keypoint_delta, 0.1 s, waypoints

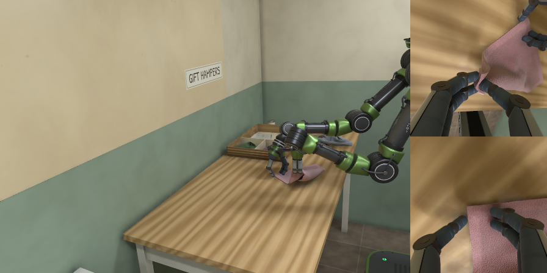R 317 702 1548, 3 100 2, 92 -4 38, 36, tips 0 -27 146, 12 26 146, -12 26 146. L 374 615 1371, 9 96 26, 32 -27 91, 0, tips 0 9 145, 12 -6 146, -12 -6 147. Base. Camera 1500, -2 29 96, 100 8 0

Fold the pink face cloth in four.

R500501500496501498504501500t500500499i500500500m500500500 L500500501500500499500500499t500484493i500512495m500513494 B500500500
